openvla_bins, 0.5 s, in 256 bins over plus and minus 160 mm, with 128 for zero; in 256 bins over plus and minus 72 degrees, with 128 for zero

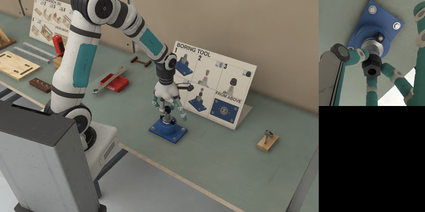R 35 14 1395, 4 76 65, -86 36 -36, 28, tips 0 -21 147, 90 -29 145, 13 18 146, -13 18 147, -90 -29 145. Base. Camera 1864, -5 -76 -64

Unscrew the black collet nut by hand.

128 128 127 132 186 177 59 128 123 129 131 127 126 131 132 129 125 132 129 125 127 127 128 128 128
